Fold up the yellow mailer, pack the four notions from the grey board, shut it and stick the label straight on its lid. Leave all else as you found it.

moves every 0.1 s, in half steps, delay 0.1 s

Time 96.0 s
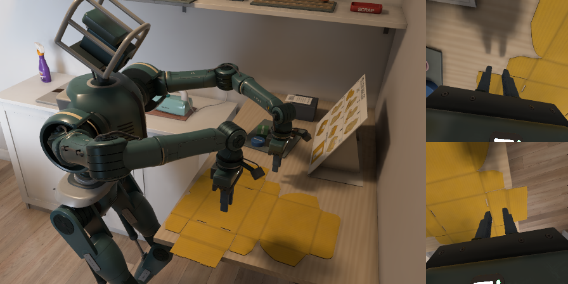C530 R518671454499600498463497407020e452609421 L565688532501600503459504409019e521626590

R522570439498504500500e504530491 L506540503
R521572443500504500500e507528495 L502540500
R517578454e511536496 L500530500
R512580468498502500500 L500520500
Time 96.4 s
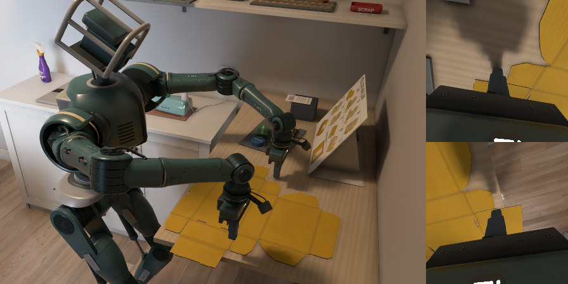C530 R522687442498600497460497408000e453616419 L566697532501600503459504409000e521631590

R505564483 L500512500
R503540496 L500514500
R502522500
R502512500 L500516500
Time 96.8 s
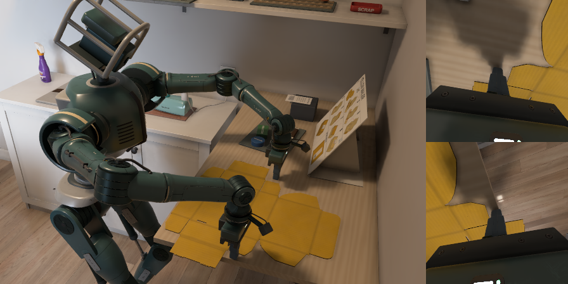C530 R523699439499600497459496409000e455623418 L566698532502600503459503409000e521632590

hold
R502504500
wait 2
R511502508 L493510484
R517502515 L486504469
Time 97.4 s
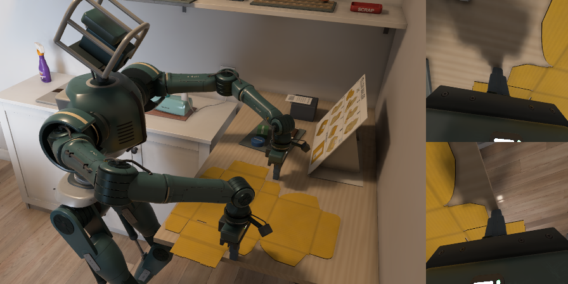C530 R523699439499600496459496409000e455623418 L566698532502600503459503409000e521632590

R517502517 L482502464500500502500
R510502512 L488502477
R504500509 L496500489
R505498507502500498500 L496498491
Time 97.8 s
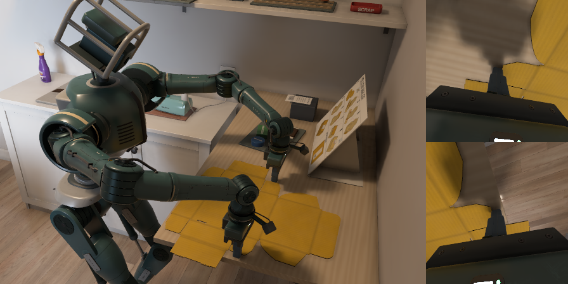C530 R526699441498600496459495409000e457623420 L564698528502600504460504408000e521632587

R504494509509498496500 L496494491491502504500
R504488509518498493500 L496488491482502507500
R504478511522500490500 L496480489476500510500
R504472513527500489500 L494472487473500511500
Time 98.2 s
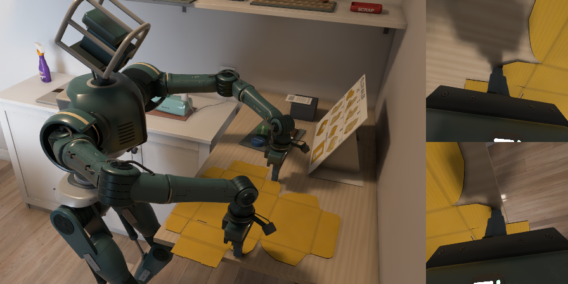C530 R526698441501600503460503409000e456624419 L564696527499600497460497408000e521632589

R507466520529500487500 L491466482471500511500
R509464526529500487500 L489464473471502511500
R513462537527498489500 L484462464473502511500
R518466544524498490500 L480466456475502512500
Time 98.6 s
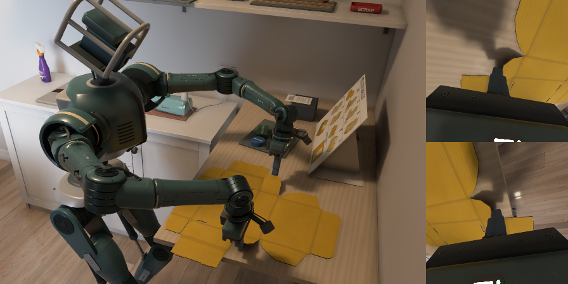C530 R527690443510597521460524411000e450625414 L563689525491597478461477411000e521632595

R521474551520500492500 L477474447480500508500
R523478553516500493500e513498508 L479478447484500507500
R522488555511500494500e520496514 L475488447489500506500
R525502553509500496500e525502517 L477502447491500504500
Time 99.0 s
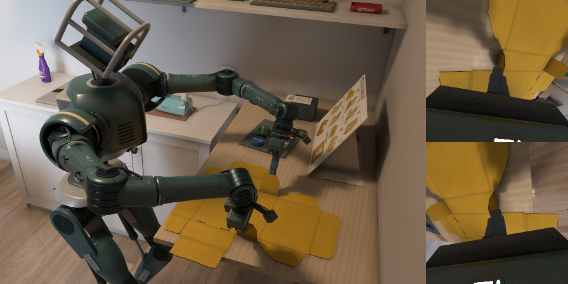C530 R532685455515593534463537415000e450625415 L558683514485593466463463415000e521633593

R523516551 L477516449
R520526544 L480528454
R517534538 L483536460
R514540531 L486540467
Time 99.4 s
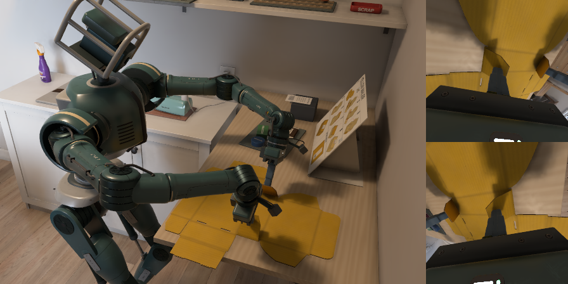C530 R536688465516592537463540416000e456627419 L553687503483592463463460416000e522635587

R510542524 L490542476
R507538516 L495538485
R504528509 L496528491
R500508502 L500508500
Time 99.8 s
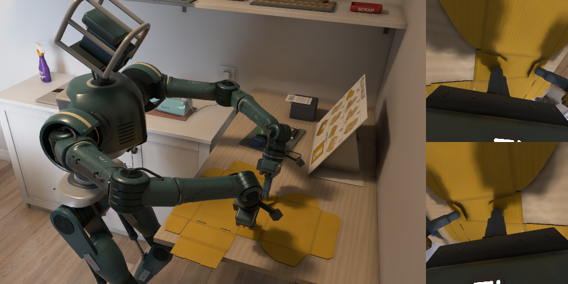C530 R538696469517591537463540416000e460631422 L551695499483592463463460416000e521640583

R491474482498500502500 L507472520502500500500
R479436459495500503500 L514434543507500497500
R463414446487500506500e463446479 L514414564511500494500e501440539
R445422445480500508500e459440480 L506422576518500491500
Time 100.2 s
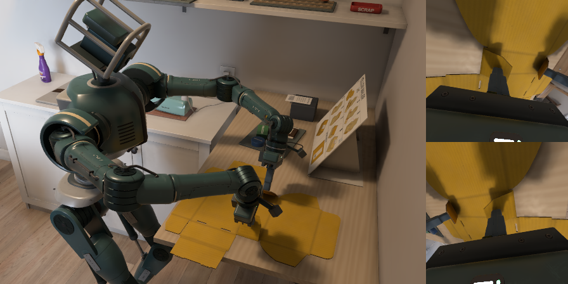C530 R535688464515593534463537415000e458628420 L553686505485593466463463415000e522636586

R427454458480500510500 L482454584522500492500
R409484473480500510500 L456482585522500492500
R396506491480500508500 L436506580520500492500
R394520502482500509500 L425518575518502493500
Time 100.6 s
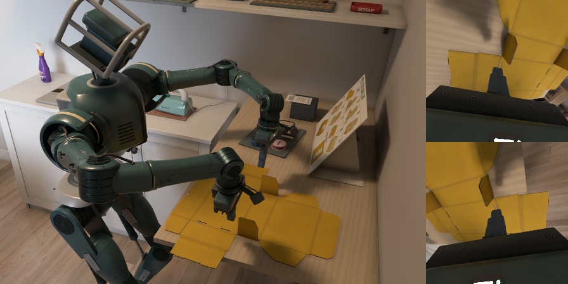C530 R518680456509598519461521411000e447618415 L548678523492598480461479410000e520626599

R395526507484500509500e451490479 L422524571517502495500
R397526507484500507500 L422524571517500495500
R395524509484500507500 L422526571517500495500
R397528509484500507500 L424528569517500495500e479494547
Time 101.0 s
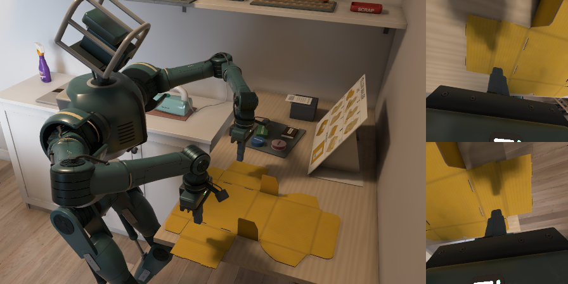C530 R495685458504600507460508409000e435616409 L531683539497600493460492409000e516624614

R407542507486500508500 L431542562515500495500e482502539
R424556506488500508500 L441554552513500494500e489512528
R457556504493500505500 L464554530e496516509
R486544501 L488546510
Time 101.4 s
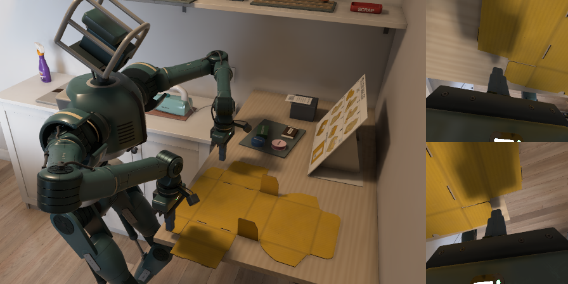C530 R477694460499600497460497409000e429619407 L517693551502600503460503409000e512625623

R496530499 L500530502
R500516500 L500516500
hold
hold
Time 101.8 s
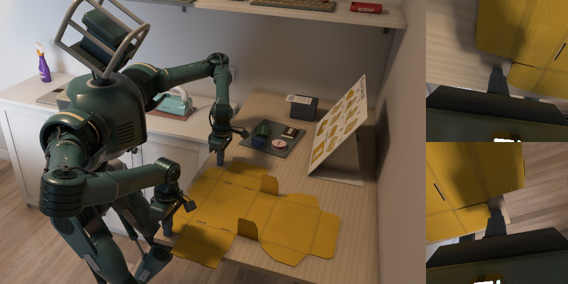C530 R476699459499600497459497409000e430621406 L517698552502600503460503409000e513627623

R501506506 L493502484
R502502513e515490507 L485502473
R505502517 L485502473
R505502515 L491502484
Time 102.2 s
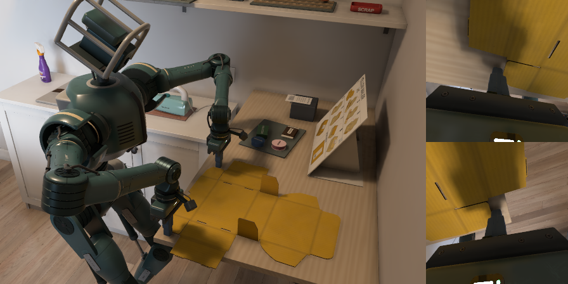C530 R476699461499600497460496409000e431620407 L515698548502600503460504408000e514627620

R504500511 L496500491
R504498511 L496498491
R504494511511498496500 L496494491491500504500
R504488511518498491500 L496488489482500509500
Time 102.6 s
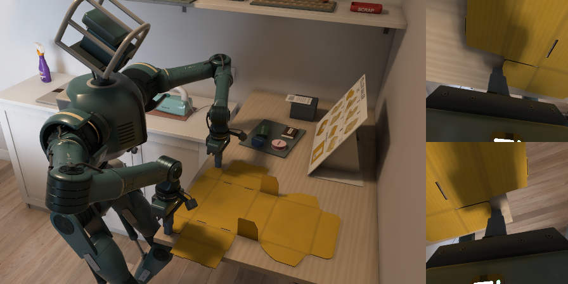C530 R476699461498600496460495409000e433619408 L515698548502600504460505408000e515627619

R506478511525500488500 L494478487476502510500
R508472514529500487500 L493472484471502511500
R508466520529500487500 L492466480469500513500
R511462527529500487500 L489464473471500513500
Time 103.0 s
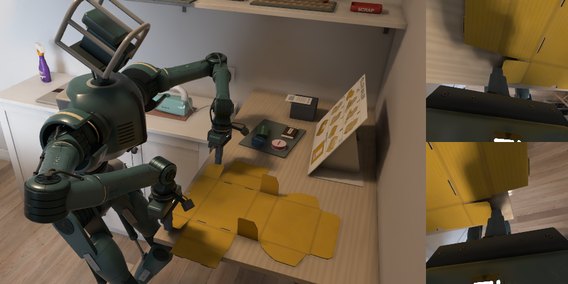C530 R477694462505599512460513409000e423622404 L514693547495599488460487409000e511628626

R516462536529498487500 L484464464473500511500
R520466544527498489500 L480468454473500511500
R523476549520500492500 L479474449478500510500
R523478551516500493500 L481476450484500507500
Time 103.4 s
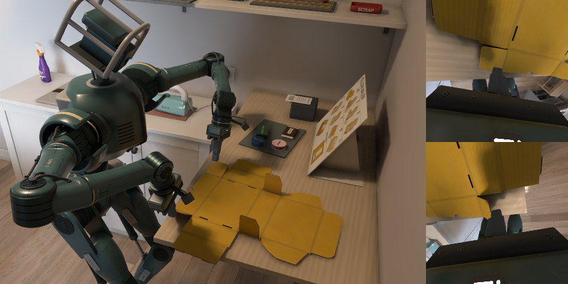C530 R480687469513595529462532413000e417624403 L511686540487595471462468413000e509629630

R523488553513500494500e537484509 L477488447487500504500e516494470
R523500553509500496500 L478502445491500504500
R523514549 L479516449
R522526547 L480526454498500500500
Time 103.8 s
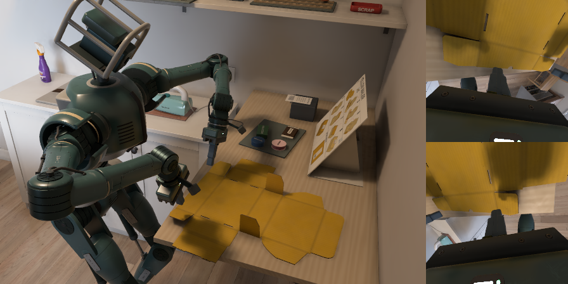C530 R485685481516592536463540416000e425621405 L506684528483592464463460416000e512628624

R517534538 L483534460
R513538531 L486540469
R510540522 L490540478
R507538516e528508511 L493538484
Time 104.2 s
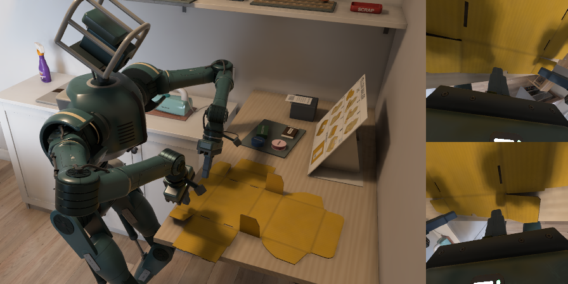C530 R488693489516592537463540416000e437622409 L502692520484592463463460416000e517631615

R504526509e515504505 L498526491
R502506500e502500500 L500508500
R492466480498500502500e472486489 L509468518502500498500
R482428456493500503540e443472481 L519432538507500497540
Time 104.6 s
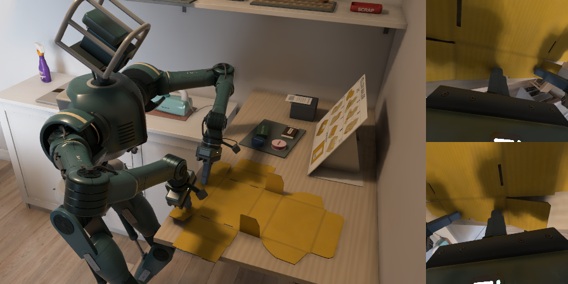C530 R489696490516592537463540416000e441623410 L502696519484592463463460416000e518634613

R483416438487500506540e438468482 L531420551511500496540
R488426433482502509540e449470488 L542428549516500493540
R494448446484510509540 L552450518524500490540
R496468467488522508540 L555470480529500489540e520456424
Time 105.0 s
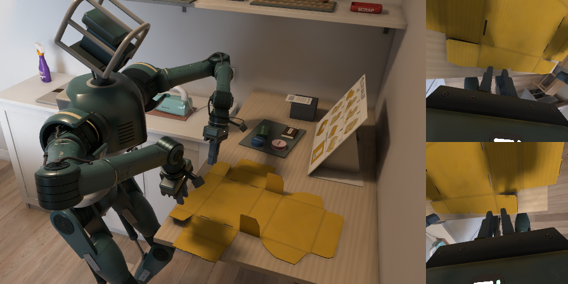C530 R486680477513595527460530413022e429617407 L510680529488595472462470413024e514625619

R497486483493530507540 L550492442529502489532e527462389
R499496496497536506540 L541508422526502491500
R500500502497538506540 L536526417524500490500
R500498502497538504539 L530542424520500490500
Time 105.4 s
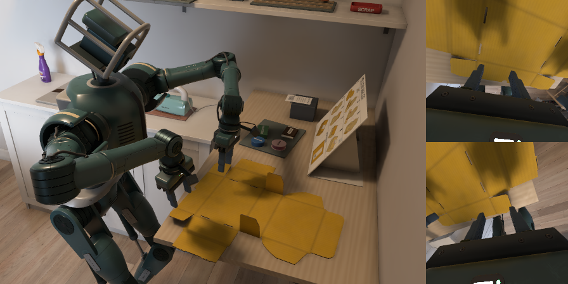C530 R485677474514597520439524424058e428614408 L520679516495600493460491409059e519618598

R500498502499538504500 L519568451512500492500
R500500502499538504500 L508588479
R499500504497538504500e509482508 L503578494
R499498504497538504500 L500554498
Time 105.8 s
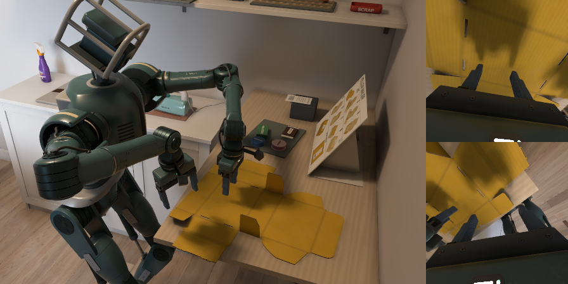C530 R485677474515598514420521444092e429611409 L523694507500600500460500409060e520623581

R497498504499538504500 L498536500
R497500504499538504500 L498526500
R501502504499538504500
R504502503499538504500e514480515 L498528500
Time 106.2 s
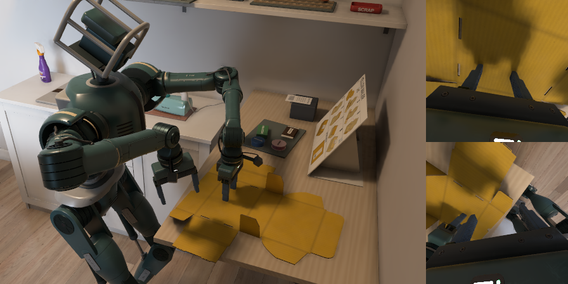C530 R485676476516598508407518469093e432608411 L523697507501600500460500409060e520627580

R502502502499538504500
R502502502499538504500
R502502502499538504500
R502502500499538504500
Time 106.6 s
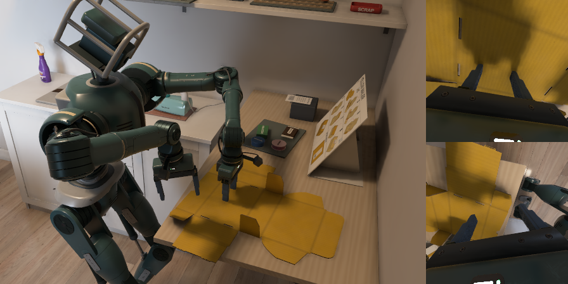C530 R484677476515599503401515497093e435604414 L523697507501600500460500409060e521627580

R502502500499538506500
R502502502497538506500e517480519
R504502503497538504500
R504508501499536504500
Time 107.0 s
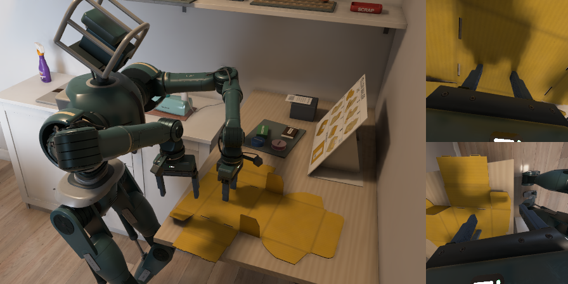C530 R484677477512599497404512525093e438601417 L523697507501600500460500409060e520627580

R502534500500524502500
R502558502500510502500
R502552502
R502530500e513506505
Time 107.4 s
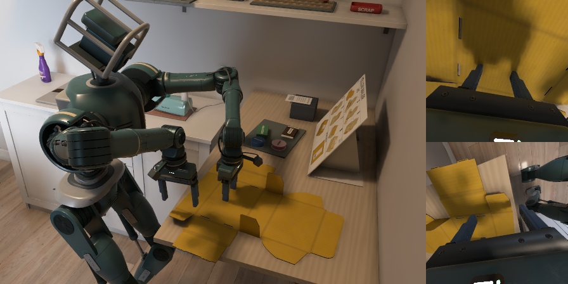C530 R484685478509599495409510540093e443602419 L523697507501600500460500409060e520627580

R502514498
hold
hold
R502500498500502500500
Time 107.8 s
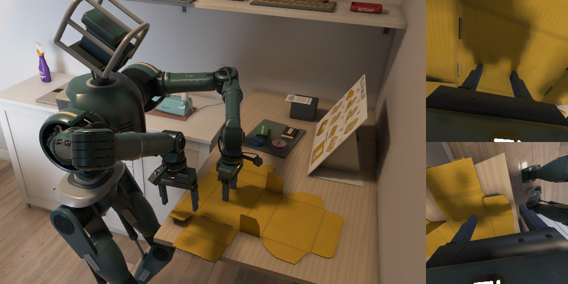C530 R484688478510599495409511539093e445603420 L523697507501600500460500409060e521627580

hold
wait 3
R504502499
R507502497
hold
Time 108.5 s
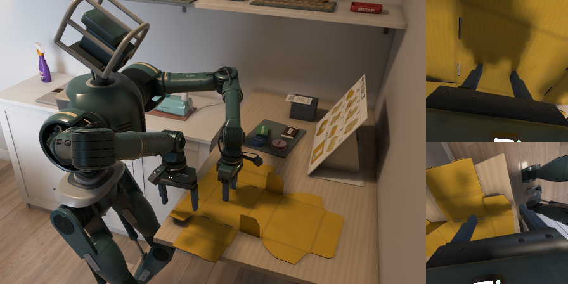C530 R484687478510599495409511540093e445603420 L523697507501600500460500409060e521627580

hold
hold
R499500494500484502460 L498488510502500502460
R496496491499468504460 L498452524502500502460e497466528
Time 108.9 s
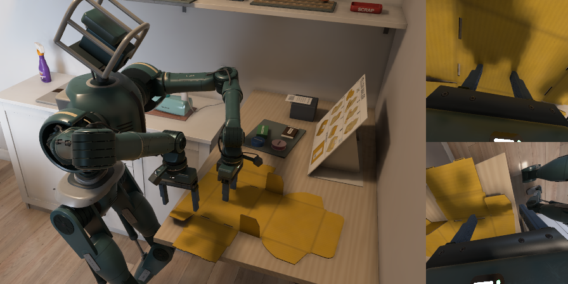C530 R484687478510599495409511539093e445603420 L523697507501600500460500409060e520627580

R492494490499462504460 L499436551500502500460
R491492492499462504460 L497452579500504500460
R494494491499462504460 L501474594502504500460
R496496491499462504460 L502484596
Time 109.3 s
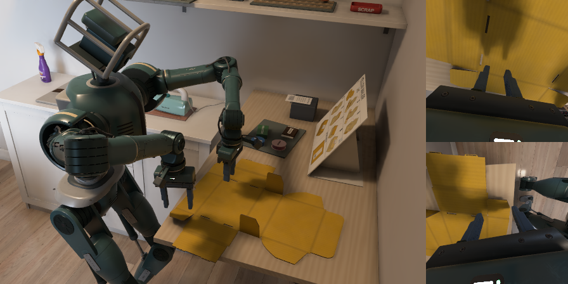C530 R483686475508600497401508512058e442604417 L523687520500600501458501409028e520620591

R492496490497462504460e489500494 L502488598502504498500
R494496491497464504460e489498494 L502490598504504499500
R496496491499462504464e489502494 L502496598504504499500
R496496491499462504500 L499510593
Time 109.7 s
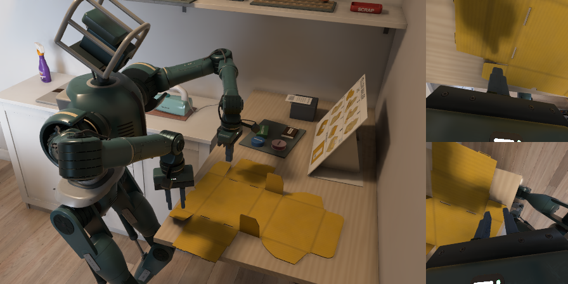C530 R482685473506600498402505483022e439605415 L524684541501600502456503410000e516619611

R496496491497462504500 L499542573e474518564
R496498491497464504500 L497570546
R498498491499464504500 L498568520
R498498491499462504500 L499550506
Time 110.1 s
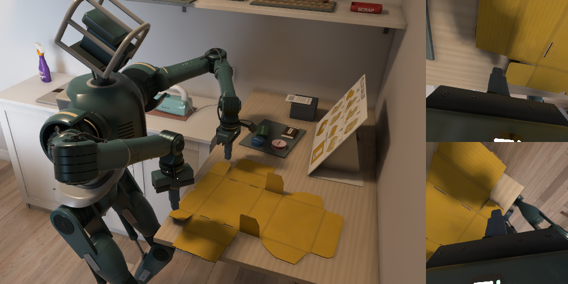C530 R481684471504600498410502456000e437606414 L523694555501600503455503411000e511623625

R495498493499462504500 L500526500
R495500493499462504500
R496502489497462504500
R494506487497464504500e494504497
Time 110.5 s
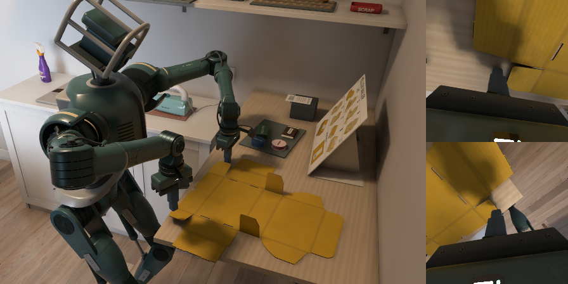C530 R480684470501600499426500433000e436608412 L523698555502600503455503411000e511626626

R495514485499462504500e494506497
R497526485499464504500
R498546487499470504500
R500560492498476502500
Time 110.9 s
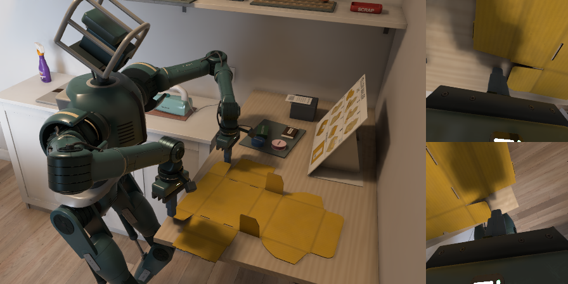C530 R479688467499600497447498415000e435610411 L523698555502600503455503411000e511626626

R499558494498486502500
R500544498
R502528500
R502516500
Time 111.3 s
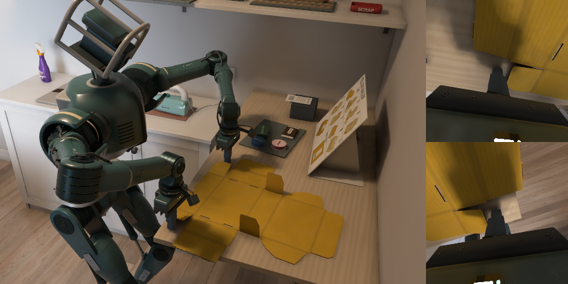C530 R478699466498600496455496411000e438615411 L523698555502600503455503411000e511626626

hold
hold
R504488511504500499500 L494496489497500504500
R506470522507500497500 L488486479493502505500
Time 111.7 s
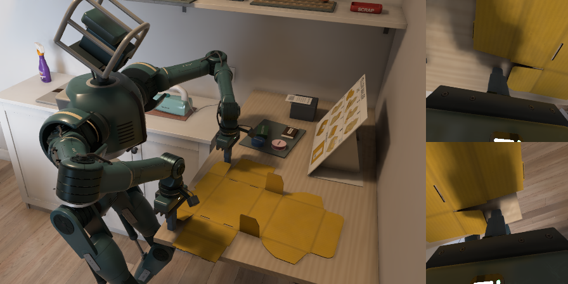C530 R478699466498600497455496411000e439616411 L523698555502600503455503411000e511626625

R505474519509502496500 L490486480493502505500
R504490513509502496500 L494492489491500504500
R505500507509500496500 L496498491491500504500
R505500507509500494500e487500495 L496498491491500504500
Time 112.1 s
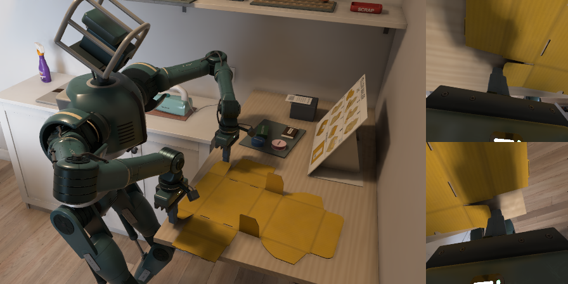C530 R479695469501600503454503411000e437615410 L522696552498600497454497411000e511626626

R504498509511500494500 L496494489489500506500
R504496509514500492500 L494488489486500508500
R506492511516500493500 L493482484484500507500
R507486516516500491500 L492478480482500509500
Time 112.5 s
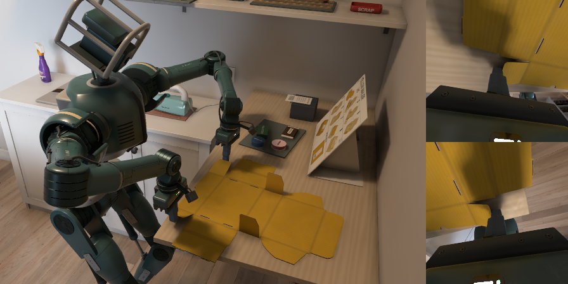C530 R480694470506599511455512412000e432616408 L521694551494599490455488412000e510627629

R510482520518500491500 L488476477480500508500
R512482523518500491500 L487478473482500509500
R515480527518500491500 L486478469482500509500
R516476532518500491500 L486474467482500509500
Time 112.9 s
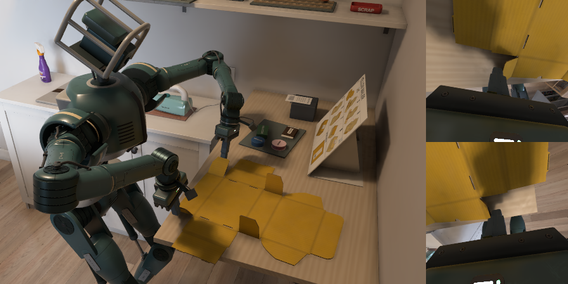C530 R482690474512597523456526414000e428618406 L519689546488597477456474414000e508627631

R518478536516502493500 L482476464484500507500e503494494
R519482540514500492500 L481482460486500508500
R522490543511500494500 L478492455489500506500
R524500545509500496500 L476502453491500504500
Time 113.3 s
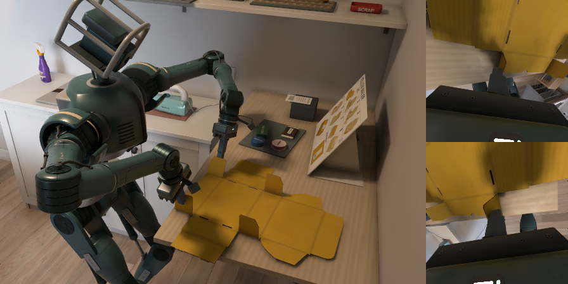C530 R486685482517593533458537417000e429618407 L515684538483593467458463418000e509627630

R526512548e553490522 L476512453
R524522545e558490527 L478524455
R519532538e552500524 L480534464
R515538529e545512521 L483538470
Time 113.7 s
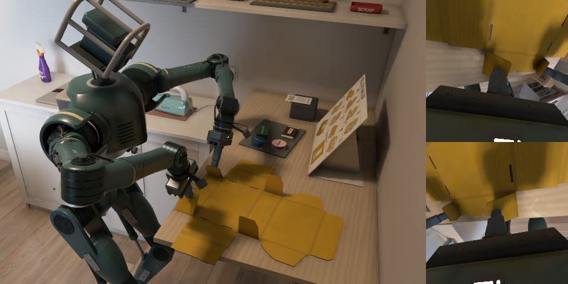C530 R491689492518592536458540418000e440617411 L509688528481592464458460419000e513628623

R512540523e536514515 L488540477
R509538516e528512513 L491540482
R504526509 L496528491
R500510500 L500508500
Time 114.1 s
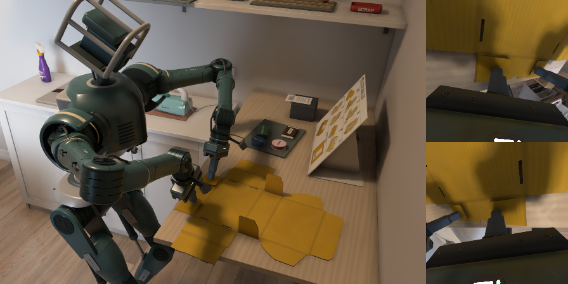C530 R493696496518592536458540419000e448619415 L507695524481592464458460419000e516631617

R491476482498500502500 L511474516502500500500
R481438460493500505540 L522438537506500499540e484468532
R479416439489500506540 L534420549511500494540e480454533
R482422432484502509540 L542426547516500491540e485454515
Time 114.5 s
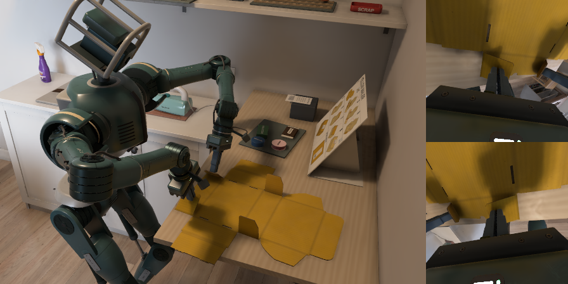C530 R491687491517593533458537417008e443616413 L510687529483593467458463418009e514628620

R490446445484510509540 L552448514522500490540e505460472
R494468466488520510540 L555468476527500487538e524460425
R497486485493530507540 L548492442529500487500e533466390
R499494496497536506540 L537508420525500486500e529478375
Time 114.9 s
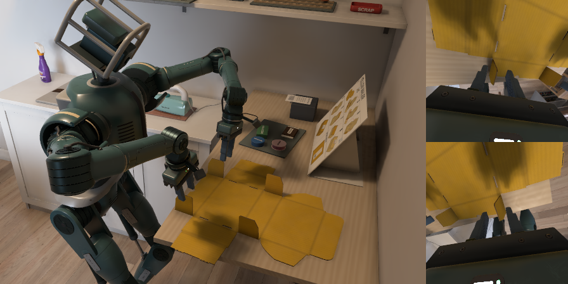C530 R489677481513597522446526419044e435610411 L521677529491598483455481413045e515619615

R498498500499538504540 L530526414523500488500e520488370
R498500502499540504535 L525542423520500490500
R500500502499538504500 L517568450512500492500
R499498504499538504500 L508588477
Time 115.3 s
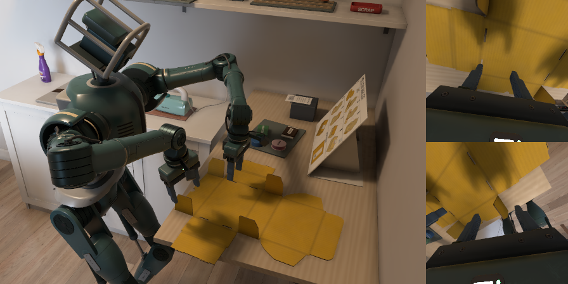C530 R488677481516597516425523438080e435607412 L527684512499600500454499411060e519616588

R499498504497538504500 L503578496
R499498504497538504500e511478516 L500554500
R499500504499538504500 L500534500500500500500
R499500504499538504500 L498526500
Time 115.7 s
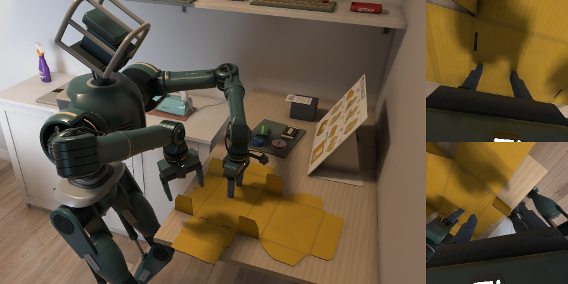C530 R488677481517598510410520462092e437604415 L528697511500600500455500411060e520624583

R502502502499538504500
R502502502499538504500 L498528500
R502502502499538506500e513480519
R502502502499538506500
